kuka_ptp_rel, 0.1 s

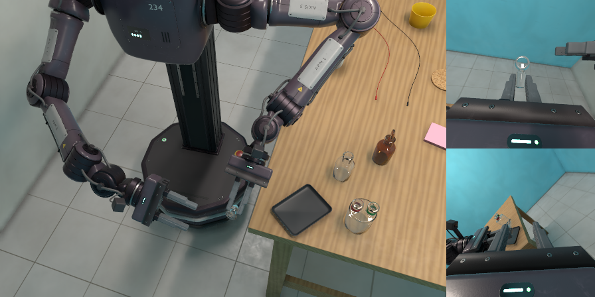R joints 55 9 -61 70 -37 12 -95, 562 222 157, 11 97 -23, 72 -24 -65, 46. L joints 84 99 -120 129 8 -21 -95, 498 321 120, 88 -17 -45, -12 -98 13, 17. Torso joints 685. Camera 922 446 1033, -53 -18 -83, -25 97 -5

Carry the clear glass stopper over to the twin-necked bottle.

R: PTP_REL {A1 0.07, A2 -0.38, A3 -0.13, A4 -0.44, A5 0.14, A6 0.02, A7 -0.11}
L: PTP_REL {A1 -1.03, A2 -3.89, A3 -0.82, A4 -1.92, A5 5.00, A6 0.20, A7 -1.77}
L: GRIP(11.3)
